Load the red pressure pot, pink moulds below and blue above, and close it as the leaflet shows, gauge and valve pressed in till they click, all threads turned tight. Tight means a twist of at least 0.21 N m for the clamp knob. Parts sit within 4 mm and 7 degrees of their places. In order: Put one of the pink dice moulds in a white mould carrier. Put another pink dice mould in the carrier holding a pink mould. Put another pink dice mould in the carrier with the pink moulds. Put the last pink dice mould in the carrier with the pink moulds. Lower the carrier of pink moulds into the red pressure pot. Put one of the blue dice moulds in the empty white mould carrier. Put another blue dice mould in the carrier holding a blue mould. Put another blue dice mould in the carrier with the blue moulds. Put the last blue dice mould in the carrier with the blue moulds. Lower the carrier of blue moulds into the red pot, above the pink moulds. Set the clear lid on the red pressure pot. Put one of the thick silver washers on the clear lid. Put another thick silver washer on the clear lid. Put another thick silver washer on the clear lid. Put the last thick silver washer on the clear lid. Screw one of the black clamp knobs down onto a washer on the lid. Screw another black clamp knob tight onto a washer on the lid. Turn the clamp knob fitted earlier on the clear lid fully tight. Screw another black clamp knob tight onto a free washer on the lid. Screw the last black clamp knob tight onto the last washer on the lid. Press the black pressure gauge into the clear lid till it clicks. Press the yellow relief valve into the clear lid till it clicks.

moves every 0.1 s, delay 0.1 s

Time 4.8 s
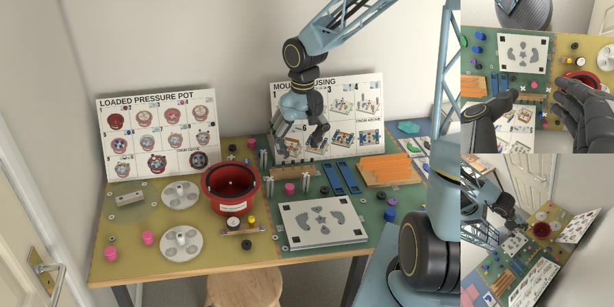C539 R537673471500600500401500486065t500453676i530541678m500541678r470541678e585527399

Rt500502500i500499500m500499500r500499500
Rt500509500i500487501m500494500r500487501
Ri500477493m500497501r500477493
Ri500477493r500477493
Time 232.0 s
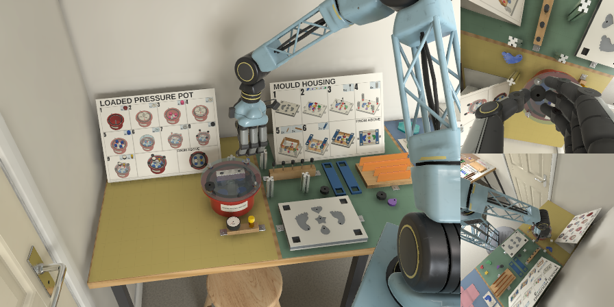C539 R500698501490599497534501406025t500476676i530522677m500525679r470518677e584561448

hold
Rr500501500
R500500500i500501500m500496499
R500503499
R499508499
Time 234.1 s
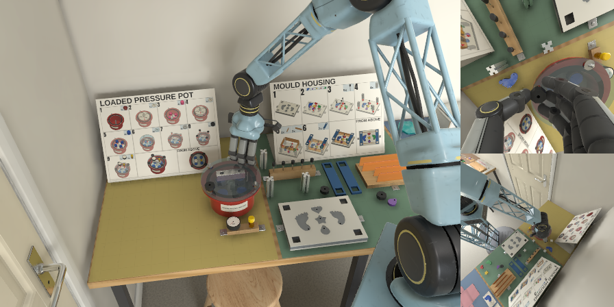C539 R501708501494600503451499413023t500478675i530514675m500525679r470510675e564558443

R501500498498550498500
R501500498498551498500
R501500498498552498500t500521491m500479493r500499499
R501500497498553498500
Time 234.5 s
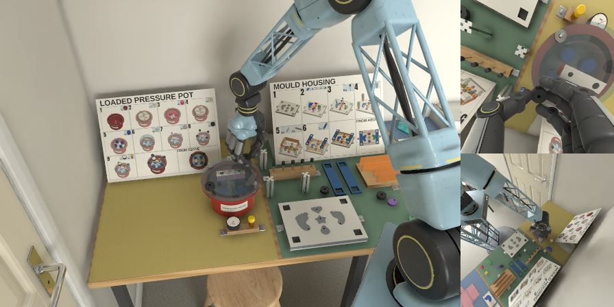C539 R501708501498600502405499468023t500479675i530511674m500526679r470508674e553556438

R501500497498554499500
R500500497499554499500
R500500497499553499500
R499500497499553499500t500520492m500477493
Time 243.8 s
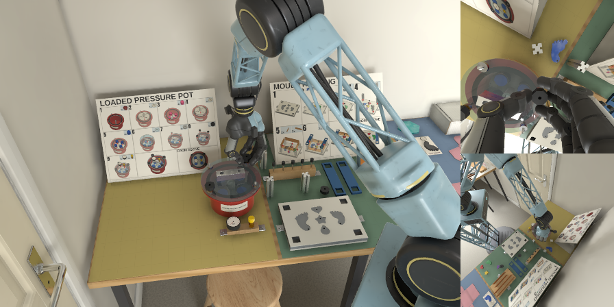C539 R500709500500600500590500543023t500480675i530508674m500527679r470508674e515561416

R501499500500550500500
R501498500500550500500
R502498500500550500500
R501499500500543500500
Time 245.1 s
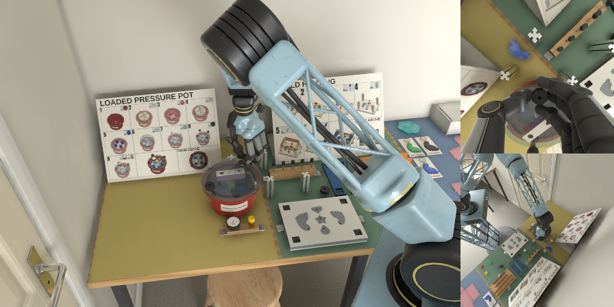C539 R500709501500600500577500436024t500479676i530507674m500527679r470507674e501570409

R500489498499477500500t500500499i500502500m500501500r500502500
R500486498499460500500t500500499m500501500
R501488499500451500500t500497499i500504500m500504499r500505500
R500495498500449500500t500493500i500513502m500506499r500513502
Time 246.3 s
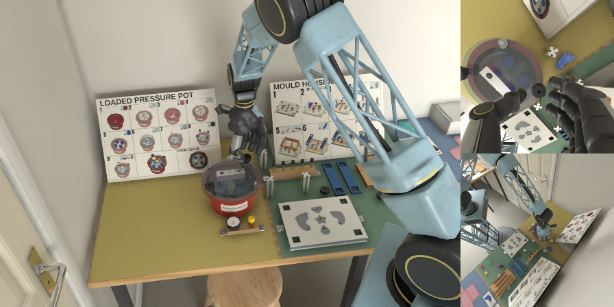C539 R500704499500600500536500593041t500467676i530530678m500532678r470530678e527555420

R502499500499450500500
R501500500500450500500
R501500500500449500500
R502500501499449500500
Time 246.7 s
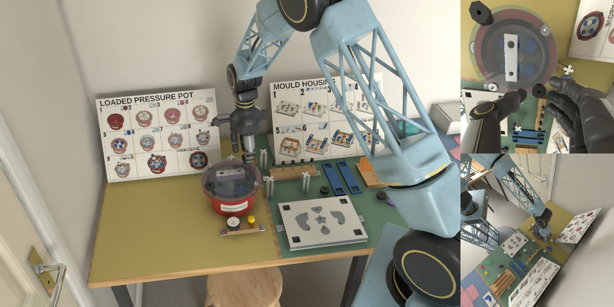C539 R501704499500600500464500593039t500467676i530530678m500531678r470531678e536553425

R501500501499449500500
R501500501499448501500
R501500501500447501500
R501500502500447501500
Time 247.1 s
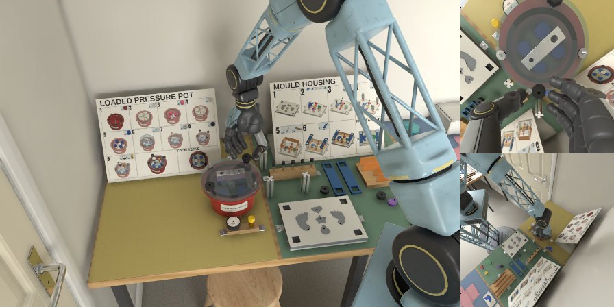C539 R501704500500600500410500543039t500468676i530530678m500531678r470531678e545553430

R500500501500448500500
R500500501499449500500
R500500501499449500500
R500500502500449500500
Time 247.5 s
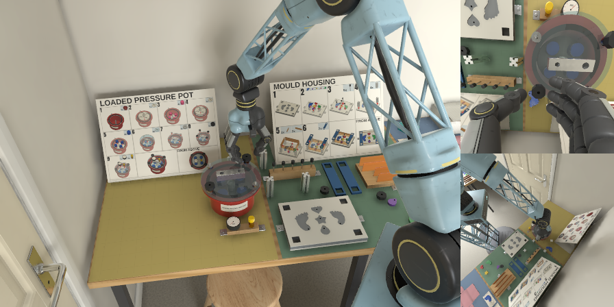C539 R501704500500600500402500478039t500468676i530530678m500531678r470531678e551554434

R499500501500449501500
R499500500499450501500
R499500501499450500500
R498505501500449500500
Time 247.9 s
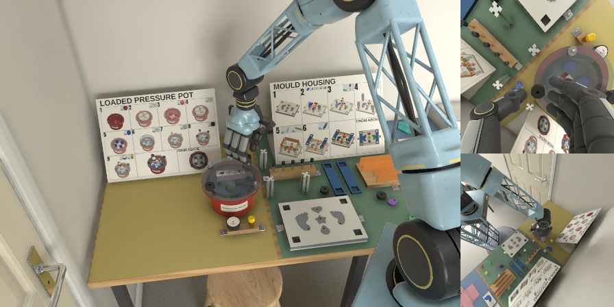C539 R501704501500600500443500418039t500468676i530530678m500530678r470531678e560556440

R498512500500448500500
R499513499500458501500
R500508500500478501500
R500501499500493500500
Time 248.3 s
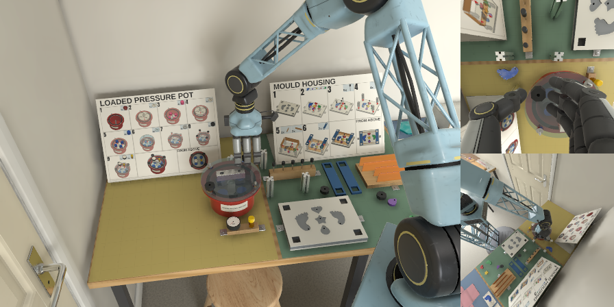C539 R501708501500600500514500401039t500468676i530530678m500530678r470531678e568561447

hold
hold
R500503501500498500500t500504500i500497500m500497500r500497500
R499504500500495500500t500507500i500494500m500494500r500493500
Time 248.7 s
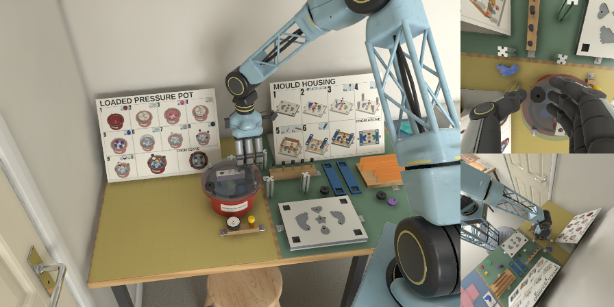C539 R501708501500600500517500401039t500468676i530530678m500530678r470531678e568562447

R499504500500497500500t500510500i500491500m500490500r500490500
R500501500500505500500t500511500i500489500m500489500r500489500
R501500500500523500500t500502499i500501500m500500499r500500499
R501500500500541500500t500507496i500500498m500497497r500500498
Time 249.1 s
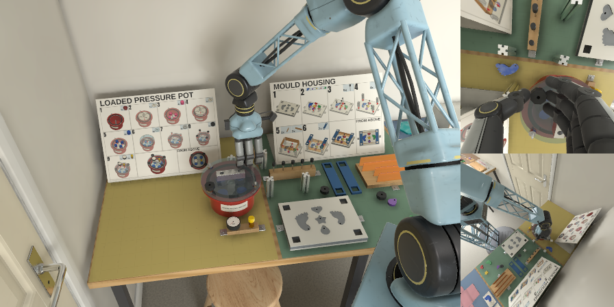C539 R500709501500600500514500401025t500476677i530520678m500525679r470520678e566562447

R501500500500551500500t500515492i500497497m500491496r500496497
R501499499501552500500t500520491i500492497m500488496r500492497
R501499499501552500500t500518492
R500498498500552499500t500519493i500494499m500485496r500494499
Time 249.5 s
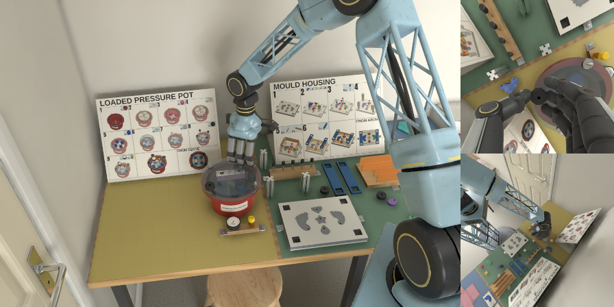C539 R501709501500600500453500412024t500478674i530519675m500526678r470518675e560559443

R500498497500552499500m500484496
R500498497501552499500i500497500m500483496r500497500
R499498497501552500500t500519492i500497499m500482495r500497499
R498499497500552500500m500480495
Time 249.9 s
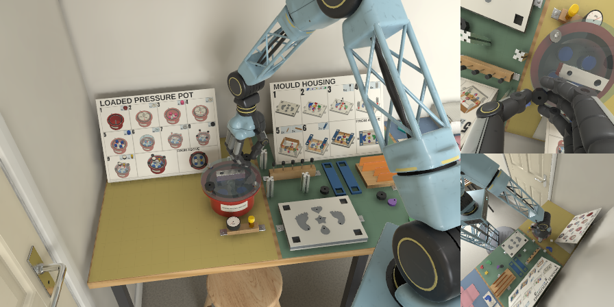C539 R502709501500600500403500477024t500480675i530513675m500527678r470512674e549556436

R498499498500552499500t500520492i500498500
R498499498500552499500r500499500
R497499498500552499500i500499500m500480494
R497499498500552499500
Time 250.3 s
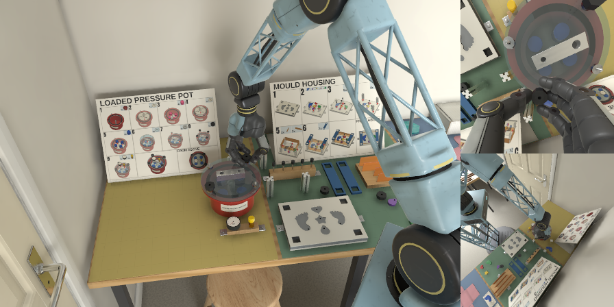C539 R502709500500600500414500550023t500480675i530511674m500527679r470510674e540556431

R497499499500552499500
R497499499501552499500
R497499500501552499500
R497499500500552500500
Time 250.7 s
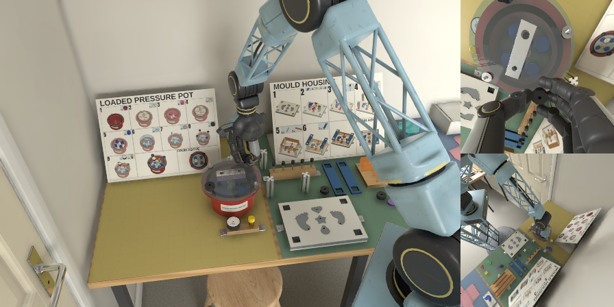C539 R501709499500600500472500596023t500480675i530510674m500527679r470510674e530556425

R497499501500552500500
R497499501500552500500
R497499501500552499500
R498499502500552500500i500499500m500478493r500498500
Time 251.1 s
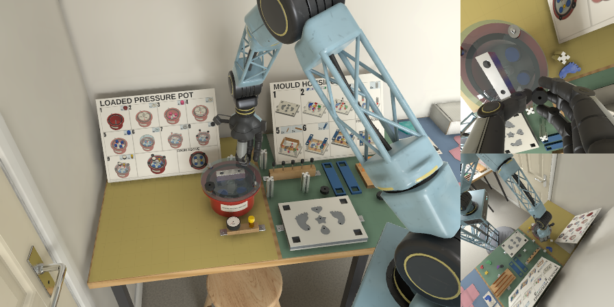C539 R500709499500600500546500589023t500481675i530510674m500527679r470510674e521559419

R499499502500552500500
R499498502500551500500
R499499502500550500500
R500499502500549500500
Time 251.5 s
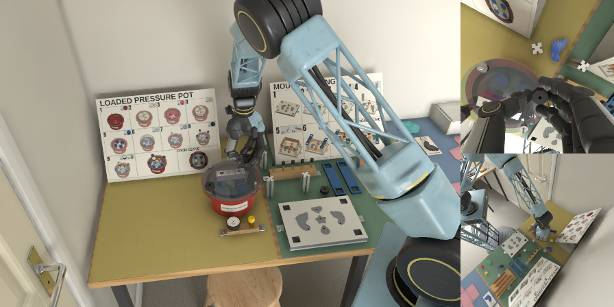C539 R500709500500600500591500542023t500481675i530509674m500527679r470508674e514562416

R501498502500549500500
R501499501500550500500e477514487
R501499501500550500500
R501498500500544500500
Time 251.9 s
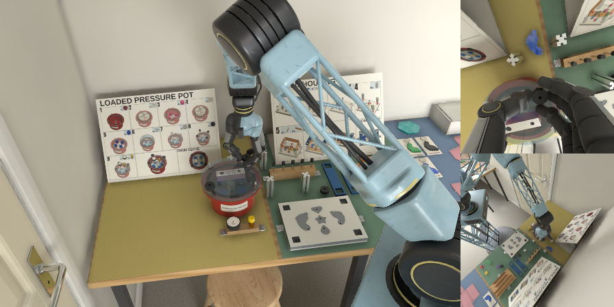C539 R500709501500600500596500472023t500481675i530509674m500527679r470508674e504567411

R501498500500526500500
hold
hold
Rt500518493i500499500m500479494
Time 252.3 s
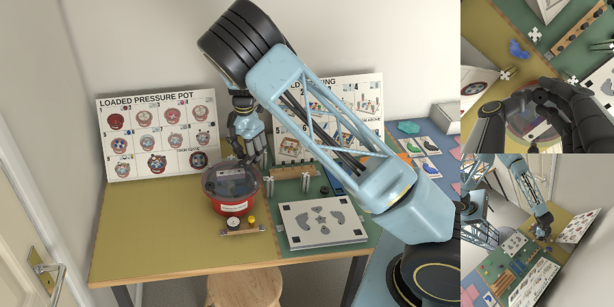C539 R500709501500600500576500436023t500481675i530509674m500528679r470508674e499571409

R501498498500498500500t500508497m500490498
R501496498500497500500t500499500i500501500m500499500
R500493498500493500500m500501500r500501500
R500488498500477501500i500502500
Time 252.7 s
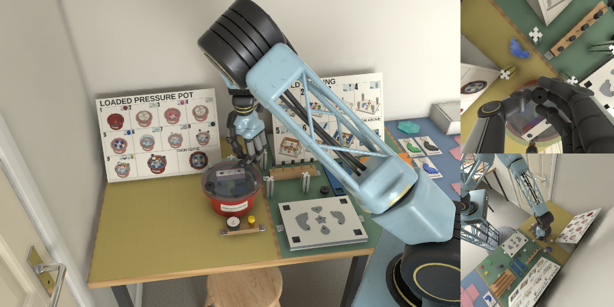C539 R500708501500600500579499439027t500478676i530509674m500529679r470508674e500570408

R500485499500460501500t500500499i500502500m500501499r500502500
R501488499500452500500t500499499i500503500m500502499r500503500
R500495499500451500500t500494500i500509502m500505500r500509502
R500500498500451500500t500490501i500515503m500507500r500516503
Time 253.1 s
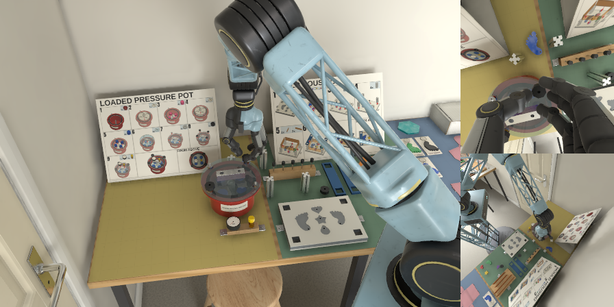C539 R500704500500600500600500498030t500477675i530513674m500531679r470512674e509562410

R501500499500450500500t500490501i500515503r500517503
R501499499499449500500i500511502m500502499r500513502
R500500499499449501500i500507501m500499499
R501500499500449501500m500498500r500504501
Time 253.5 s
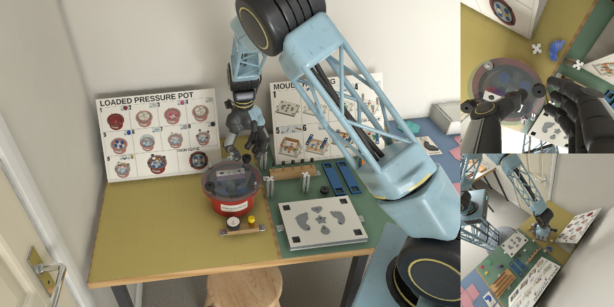C539 R500704500500600500575500566043t500468676i530528677m500535678r470528677e518558415

R502500499500449500500i500502501m500497500
R501499499500448500500m500497500
R501500500499448500500m500497500
R502500500499449501500
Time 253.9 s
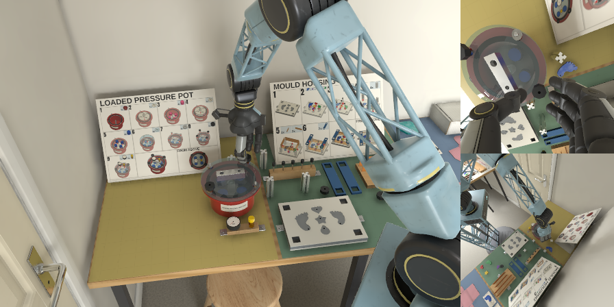C539 R500704499500600500509500600041t500468676i530530678m500532678r470530678e527555420

R501499500499449501500
R501500500500449500500
R501500501500449500500
R501500501500449500500
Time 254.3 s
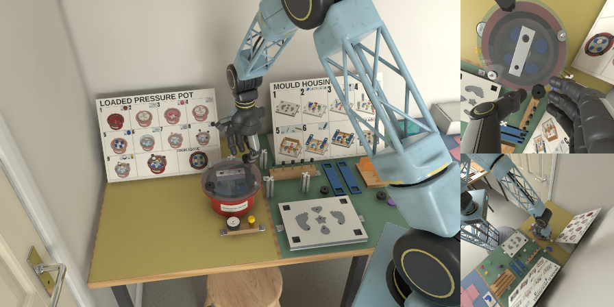C539 R501704499500600500447500585040t500468676i530530678m500531678r470530678e534554424

R502500501499449501500
R501500501499449500500
R501500501500449500500
R500500501500449500500
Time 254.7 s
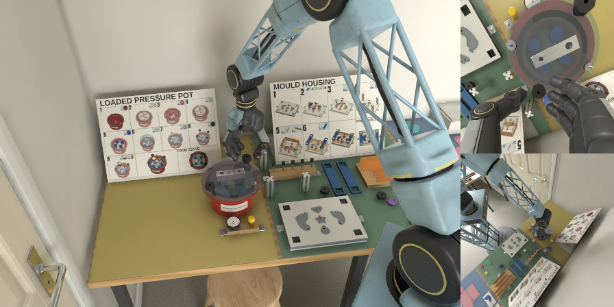C539 R501704500500600500403500526040t500468676i530530678m500531678r470530678e543553430

R500500501499449501500
R500500502499449501500
R500500502500449500500
R499500500500449500500
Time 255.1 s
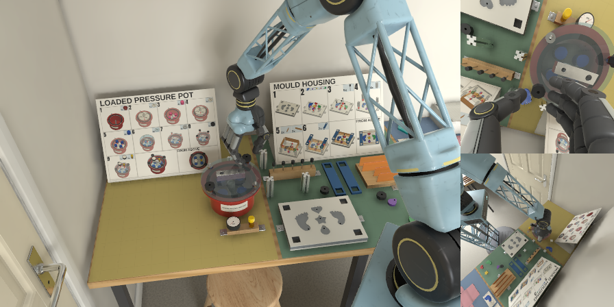C539 R501704501500600500416500445040t500468676i530530678m500531678r470530678e554554436

R498500500499449500500
R499500501499449500500e517505512
R499503501500449501500
R499510499500449501500
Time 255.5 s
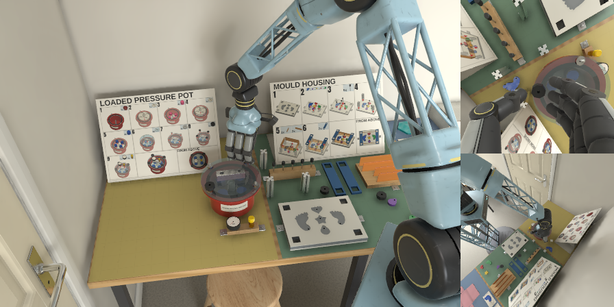C539 R501704501500600500467500406040t500468676i530530678m500531678r470530678e560556440

R500514500500455500500
R499510500500473500500
hold
R500499499
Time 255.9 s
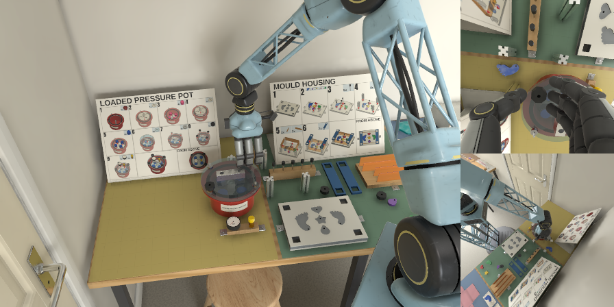C539 R500708501500600500518500402040t500468676i530530678m500531678r470530678e566561446

hold
R500501501500500500500t500503500i500497500m500497500r500498500
R500503500500497500500t500506500i500494500m500494500r500494500
R500504500500496500500t500510500i500491500m500491500r500491500
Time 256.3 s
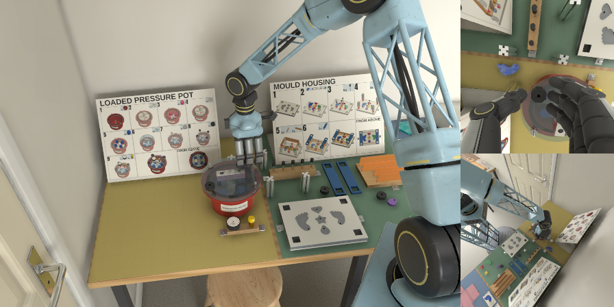C539 R500708501500600500519500402037t500469676i530529678m500530678r470529678e566561446

R500503500500499500500t500511500i500489500m500489500r500489500
R500501500500509500500t500502499i500499499m500499499r500500499
R501500500500528500500t500507496i500498498m500495497r500499498
R501500500500544500500t500515493i500496497m500491496r500496498
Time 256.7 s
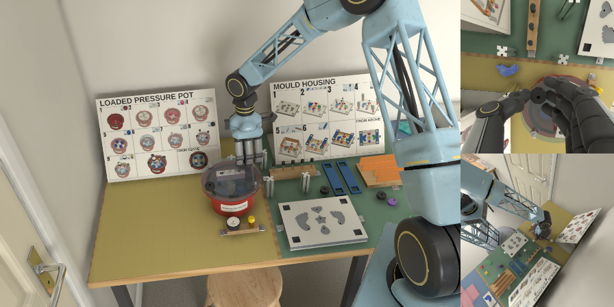C539 R501709501500600500512500401027t500476676i530521678m500526679r470522677e565561446

R500500500500551500500t500519491i500492497m500488496r500492497
R501499499500552500500
R500499498501552500500t500519493i500493499m500484496r500494499
R500498498501552499500t500518493i500496499
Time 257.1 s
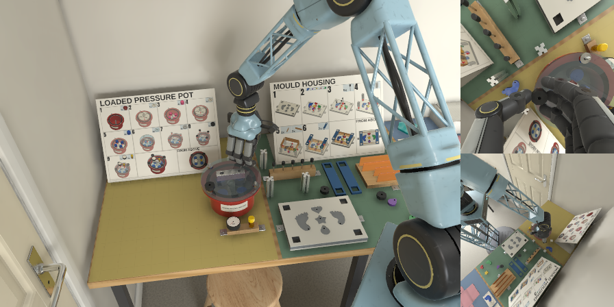C539 R501710501499600499442499418024t500479674i530514675m500527678r470515674e558559442

R499498498500552499500m500483495r500497500
R499499498500552499500t500519493i500498500m500481495r500497500
R499499498501552500500i500498500
R498499498501552500500i500498500m500480495
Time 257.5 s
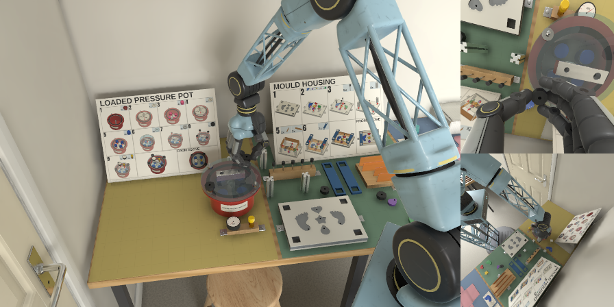C539 R502709500500600500401500489023t500480675i530510674m500527678r470511675e547556435

R498499498500552499500t500519492i500498500
R497499498500552499500t500520491m500479494r500498499
R497499499500552499500i500498500
R497499499501552499500
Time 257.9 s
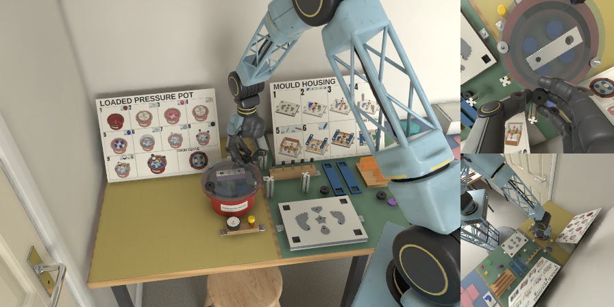C539 R502709500500600500415500553023t500480675i530509674m500527679r470510674e540556431

R497499500501552499500
R497499500500553500500
R497499500500553500500
R497499501500552499500
